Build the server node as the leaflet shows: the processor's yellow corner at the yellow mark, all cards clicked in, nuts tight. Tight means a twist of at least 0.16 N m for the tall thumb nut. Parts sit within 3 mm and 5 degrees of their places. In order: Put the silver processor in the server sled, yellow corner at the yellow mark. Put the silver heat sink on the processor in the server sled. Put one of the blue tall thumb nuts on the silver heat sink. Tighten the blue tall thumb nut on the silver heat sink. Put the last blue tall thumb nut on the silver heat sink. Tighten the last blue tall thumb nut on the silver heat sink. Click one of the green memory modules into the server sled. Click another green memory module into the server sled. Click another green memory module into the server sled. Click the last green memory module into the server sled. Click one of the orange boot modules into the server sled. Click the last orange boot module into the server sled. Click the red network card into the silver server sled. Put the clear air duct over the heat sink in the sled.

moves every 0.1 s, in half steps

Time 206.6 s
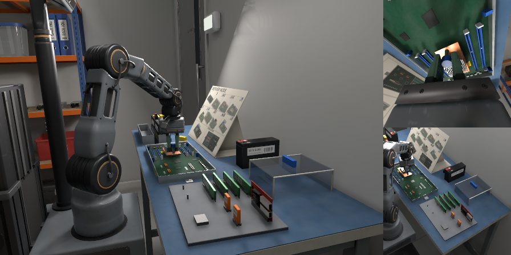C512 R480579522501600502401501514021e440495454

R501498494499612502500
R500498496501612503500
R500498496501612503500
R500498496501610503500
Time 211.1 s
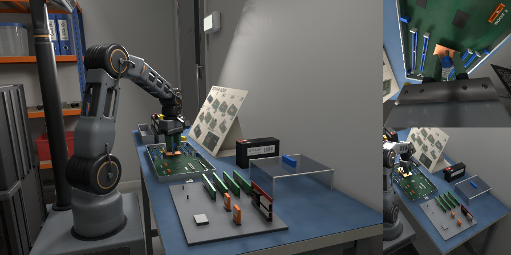C512 R480578522501600502432502427028e440495454

R500500500500488500500
R500500500500542500500
R498500499500586500500
R498500499501602503500
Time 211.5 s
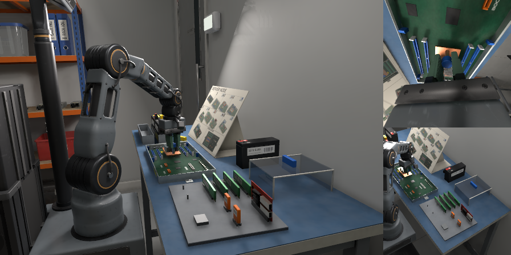C512 R480578522501600501411501454021e440495454

R500500500501606503500
R501500498499606502500
R501500498500606500500
R500500500500604500500
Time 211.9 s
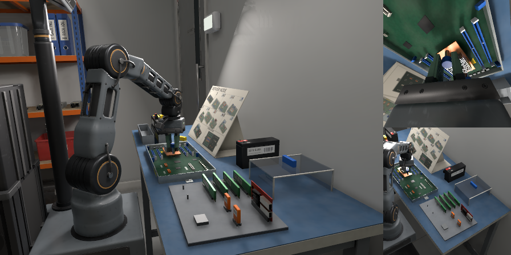C512 R480578522501600501405501531021e440495454

R500500500501606503500
R503500499501608503500
R503500499501608503500
R503498499499606502500
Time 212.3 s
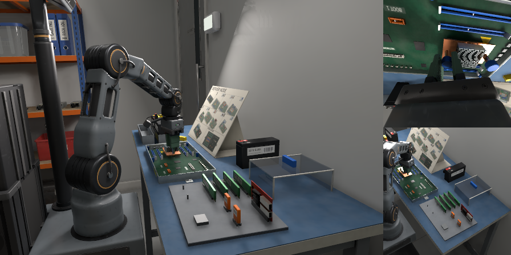C512 R479578522500600501454499589021e440495454

R503498499499606502500
R504500497502608501500
R502500496502608501500
R502500496499608502500
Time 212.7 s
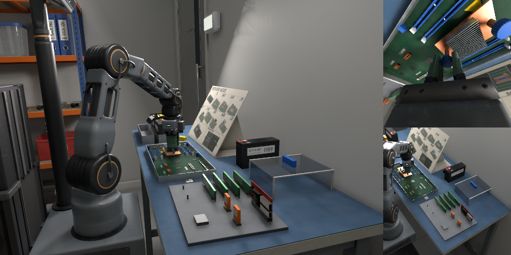C512 R480578522500600502532498595021e440495454

R502500496499608502500
R500500496500606500500
R499500497500606500500
R498500499502606501500
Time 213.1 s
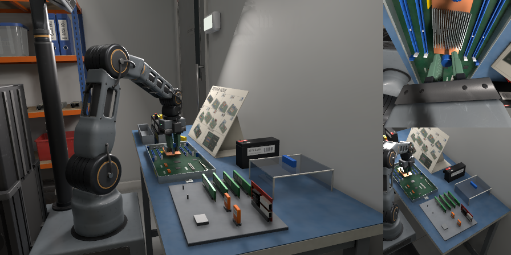C512 R480578522501600501590499543021e440495454

R500500500502600501500
R500500500499564502500
hold
hold
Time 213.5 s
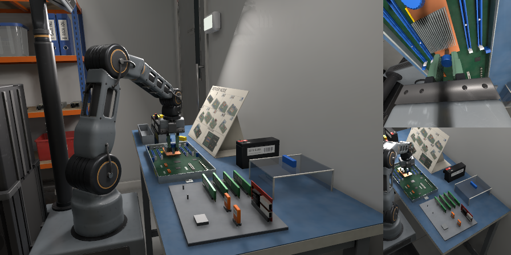C512 R480578521500600501600500508021e440495454

hold
R500500500500546500500
R500500500500582500500
R500500500500560500500
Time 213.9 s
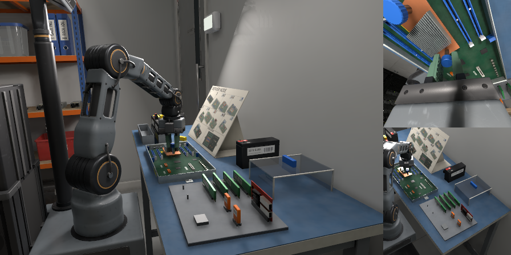C512 R480578522501600501596500473021e440495454

hold
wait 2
R503500499500502500510
R503500499500502500509
hold
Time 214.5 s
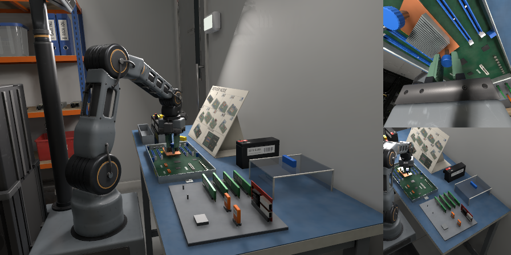C512 R480578522501600501595500469023e440495454

hold
hold
hold
R500488500
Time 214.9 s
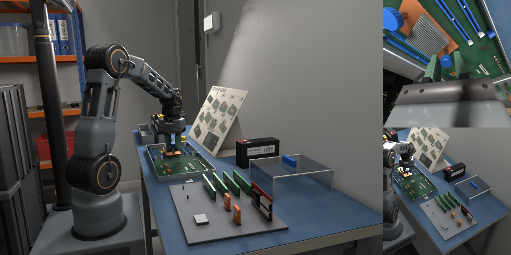C512 R480578521501600501595500468030e440495454

R500468500
R511460483500496500500
R533468452500490500500
R551482428500486500490
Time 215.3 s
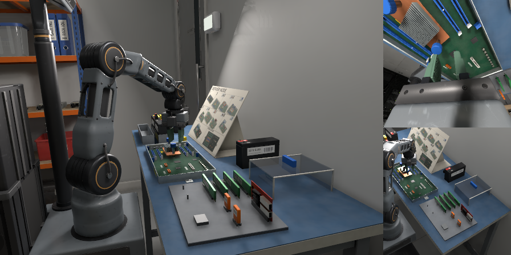C512 R485571514501600501596500473030e439494450

R559494418500484500500
R561502415500484500500
R563506414500484500500
R562506416498482499500
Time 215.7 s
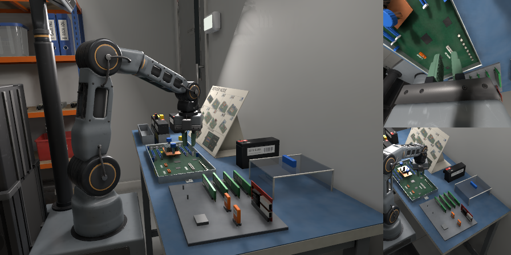C512 R496571498500600502599500483020e438493443

R560506416498482499500
R561504415498482499500
R563504414498484499500
R563506414498484499500
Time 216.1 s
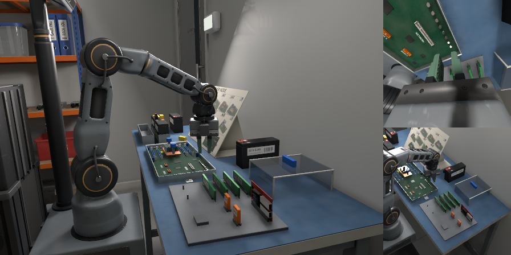C512 R511572477500600501600500498020e440493441

R563506414498482499500
R562506416498482499500
R562506416498484499500
R561508415498484499500
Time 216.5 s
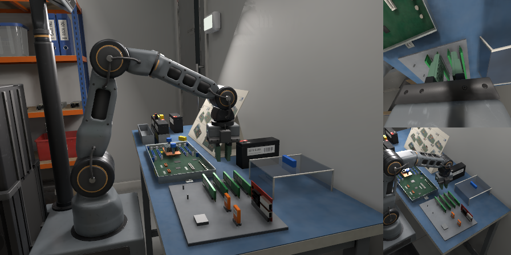C512 R524574458500600501599500511020e446494439

R562508416498482499500
R557514426498484499500
R541524445500490500500
R524524468501494498500
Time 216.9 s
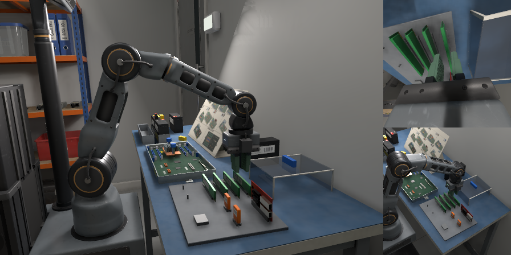C512 R535577443500600501598500520020e456497437

R509514487
R501502498
R500498500498500499500
hold
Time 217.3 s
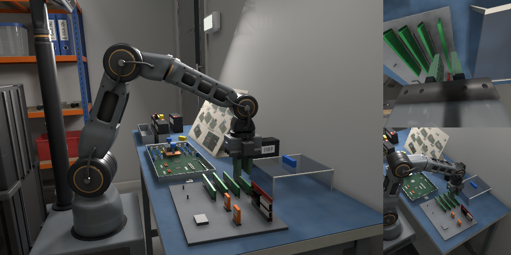C512 R535578442500600500598499521020e457497437

hold
R500514500
R500528500498500499500
R500530500497500501500
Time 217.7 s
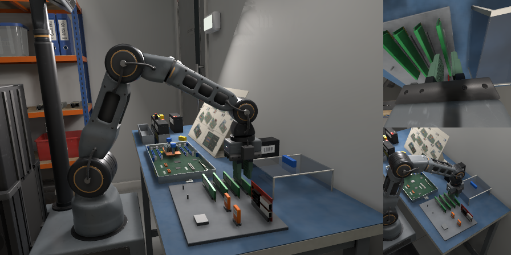C512 R535582442501600499598499521020e458497437

R499524502
R500516500
hold
hold
R500498500500500500480
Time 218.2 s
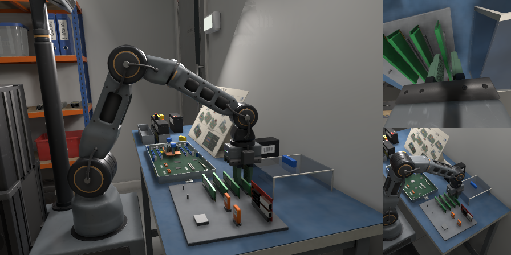C512 R535585442500600499598500521020e459498437

hold
hold
hold
hold
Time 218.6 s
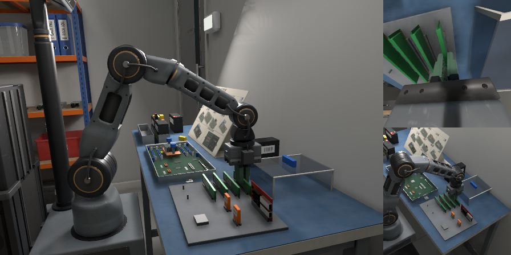C512 R535585442500600499598500521006e459498437

hold
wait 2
R502486501
R500470504
R491452525
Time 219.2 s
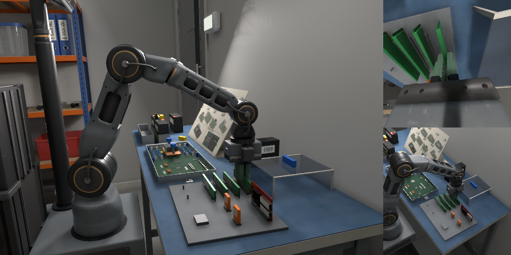C512 R535581443500600499598500521005e458497437

R479446548
R469458570500498500500
R464476587
R460490594
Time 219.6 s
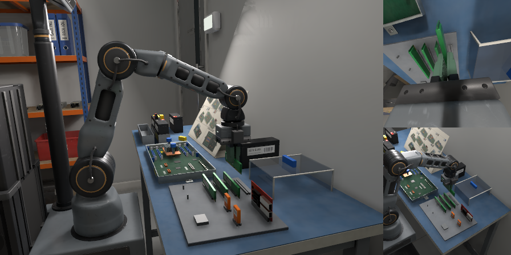C512 R530573455501600499598499522005e451495440

R459496596
R459500596502498501500
R459502596
R459502596500498500500
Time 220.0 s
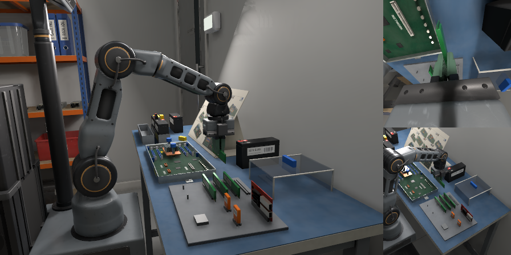C512 R520572479501600499597500523005e448495444

R459502596
R459502596502498501500
R460502594
R459502596
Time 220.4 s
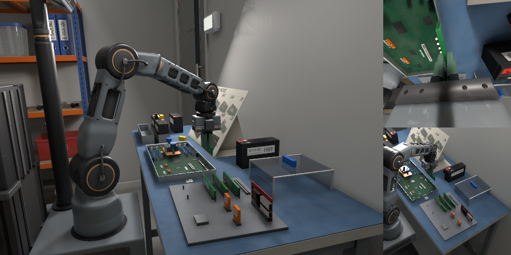C512 R511572500501600499597500524005e448496450

R459502596
R460500594502498501500
R459500596
R460504594
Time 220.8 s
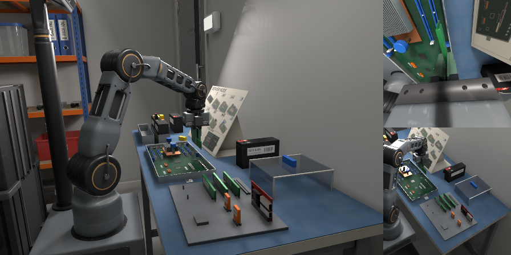C512 R503572519500600499597500525005e450499460

R461508592500498500500
R469516574
R479524550
R491524525
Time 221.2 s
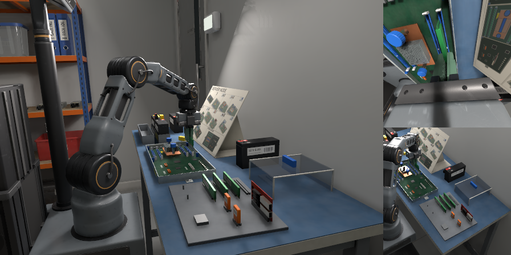C512 R496576538501600499597500526005e451504470

R499518506
R501512498
R501508498
hold
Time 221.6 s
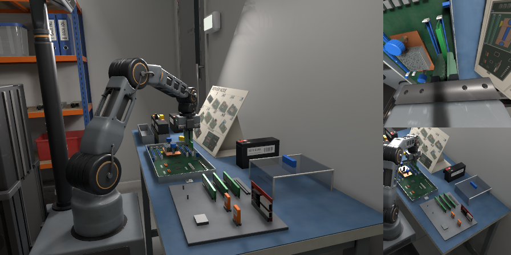C512 R495579539500600500597500526005e452504471

hold
hold
R499502497503500499500
R499506497
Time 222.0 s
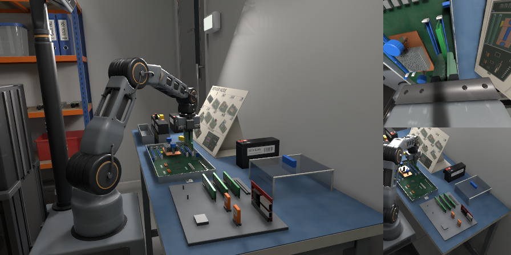C512 R495579539501600500597499526005e451504470

R501512498
R500518500
R500520500
R498520499
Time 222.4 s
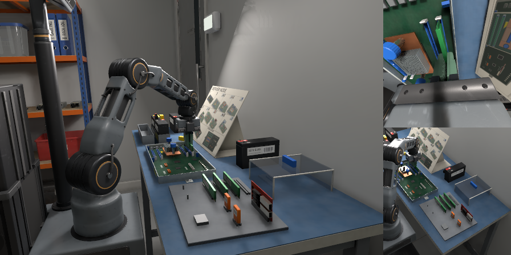C512 R495582538501600501597499526005e452504471

R498526499
R500528500
R500532500
R500538500
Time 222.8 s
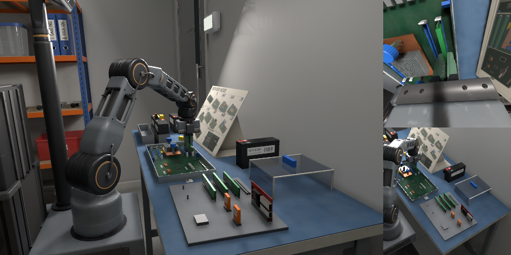C512 R495583538502600501597498526005e452505471

R500540500
hold
hold
R501528498
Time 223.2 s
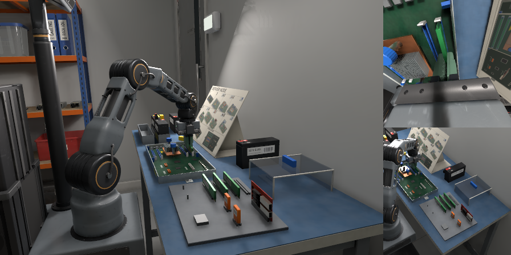C512 R495584538502600501597498526005e452505472

R501514498
R501500498
R500496500
hold
hold
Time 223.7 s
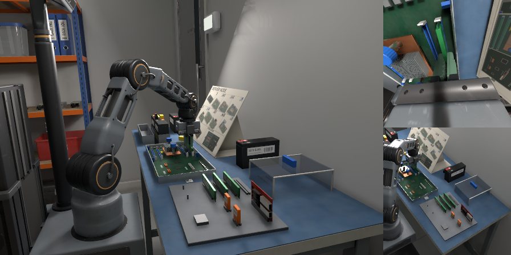C512 R495584538501600500597499526005e452505471

R500496500502500501510
R501496498502500501509
hold
hold
R500502500500500500500
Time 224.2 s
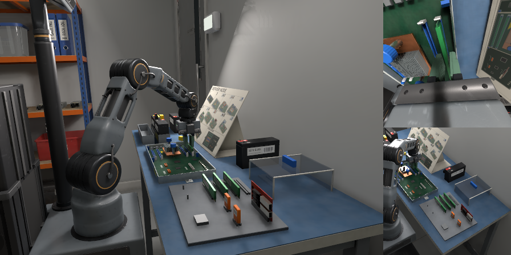C512 R495584538501600501597499526014e452505471

hold
R497490501
R497472501
R507464479
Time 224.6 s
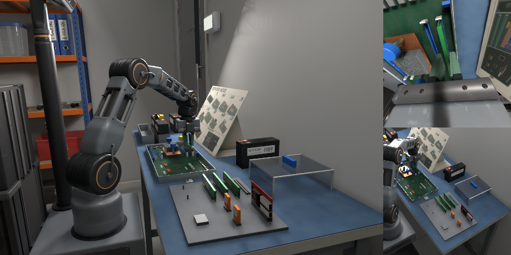C512 R495581538501600501597499526014e452504471

R521466441
R532476413500502500506
R534488400
R536496397
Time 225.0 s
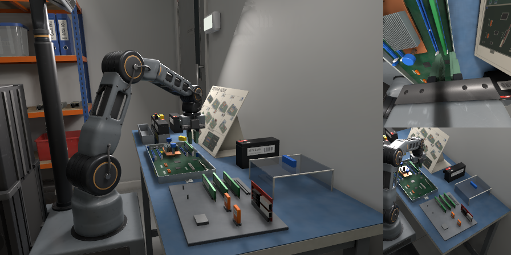C512 R501576521501600501597499525015e449499459

R534498396
R534500396497502501500
R536500397
R537498395
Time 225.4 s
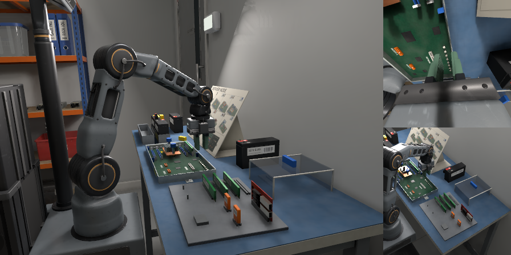C512 R508576498500600500597500524020e447495449

R535498394
R534498396498502499500
R537498395
R537498395
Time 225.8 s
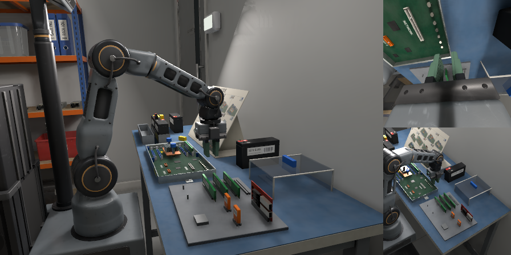C512 R515575478501600500597499523020e444494442

R535500394498502499500
R537498395
R536500397
R533508406
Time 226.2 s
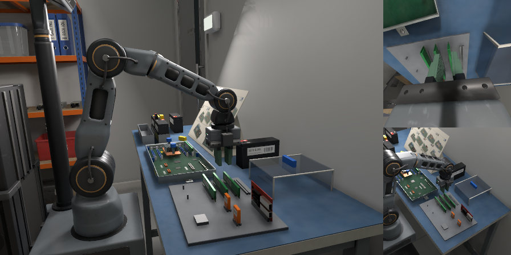C512 R523575451501600500598499522020e446494438

R525520429
R517522457497502501500
R508512482
R502502496500500500500
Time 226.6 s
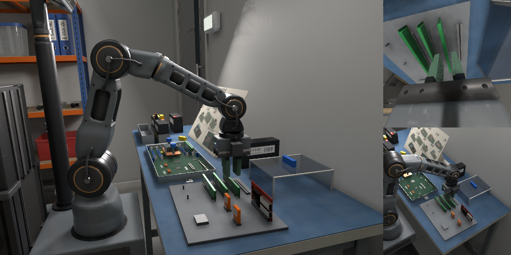C512 R527578441500600499598500521020e450495436

hold
hold
R500514500
R500528500
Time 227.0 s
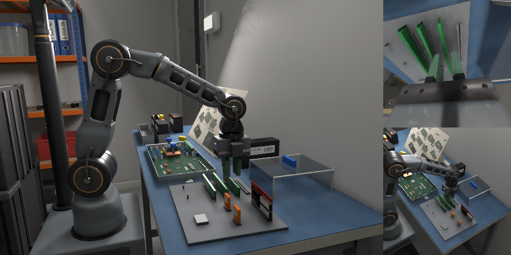C512 R527579441500600499598500521020e450495436

R500530500
R497526501501500498500
R497514501
hold
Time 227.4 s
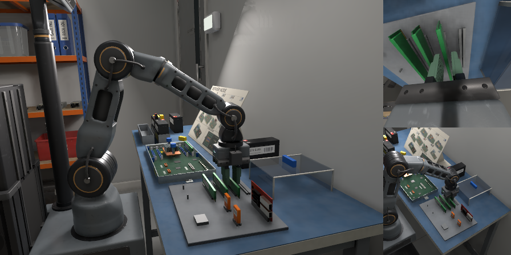C512 R527584441501600500598499522020e452495436

R500500500
R500500500500500500480
hold
hold
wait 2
